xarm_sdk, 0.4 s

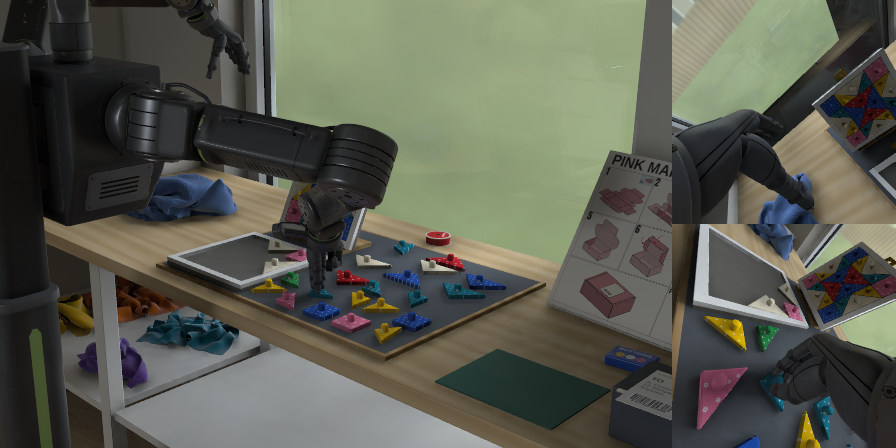R 395 -199 31, 0 0 -100, 70 71 0, 7, tips 13 27 105, 21 48 106, 5 47 106, -8 34 55, -18 33 50. L 529 209 364, 0 0 -100, -100 0 0, 81, tips 13 10 103, 18 -89 104, 3 -90 105, -11 -90 102, -24 -88 86. Base. Camera -681 -1322 624, 68 68 -29, 71 -71 0
right.set_servo_cartesian([394.6, -199.4, 31.2, -179.9, 0.1, 135.5])
right.set_gripper_position(77)
right.move_thumb(12.5, 27.2, 105.1)
right.move_index(20.5, 47.6, 106.3)
right.move_middle(5.1, 46.7, 106.4)
right.move_ring(-8.1, 34.0, 55.3)
right.move_little(-17.9, 33.0, 50.0)
left.set_servo_cartesian([528.8, 209.0, 364.3, 179.9, 0.0, -90.0])
left.set_gripper_position(850)
left.move_thumb(12.6, 10.3, 103.3)
left.move_index(17.7, -89.0, 104.3)
left.move_middle(3.3, -89.5, 105.2)
left.move_ring(-10.5, -90.1, 102.1)
left.move_little(-23.7, -87.9, 85.7)
base.move(0.0, 0.0, 0.0)

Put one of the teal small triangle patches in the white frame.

right.set_servo_cartesian([393.8, -200.0, 41.1, -179.8, 0.1, 135.5])
right.set_gripper_position(0)
right.move_thumb(13.6, 38.0, 101.8)
right.move_index(19.2, 41.2, 104.0)
right.move_middle(5.1, 43.0, 103.9)
right.move_ring(-8.1, 34.0, 51.9)
right.move_little(-17.0, 33.1, 46.6)
left.set_servo_cartesian([529.0, 208.6, 364.3, 179.9, 0.0, -90.0])
base.move(-0.2, 0.1, 0.0)
